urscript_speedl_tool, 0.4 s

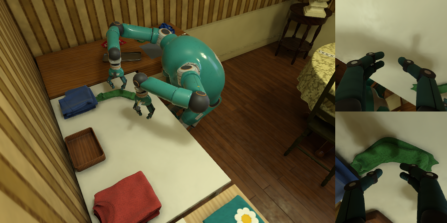R -325 873 1102, -9 100 0, 100 9 0, 38, tips 0 -28 145, 12 27 146, -12 27 146. L -132 859 839, 0 100 1, -95 0 30, 30, tips 0 24 146, 12 -23 146, -12 -23 147. Base. Camera 958, 0 71 71, 100 1 0

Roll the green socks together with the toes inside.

speedl(in_tool([-0.012, 0.108, 0.014, -0.02, 0.06, 0.44]), a=5) # right
rq_move(178) # right
set_thumb([0.000, 0.000, 0.000]) # right
set_index([0.000, 0.000, 0.000]) # right
set_middle([0.000, 0.000, 0.000]) # right
speedl(in_tool([0.103, -0.154, -0.005, -0.01, -0.01, -0.06]), a=5) # left
rq_move(194) # left
set_thumb([0.000, 0.000, 0.000]) # left
set_index([0.000, 0.000, 0.000]) # left
set_middle([0.000, 0.000, 0.000]) # left
set_base([0.000, 0.000, 0.000])
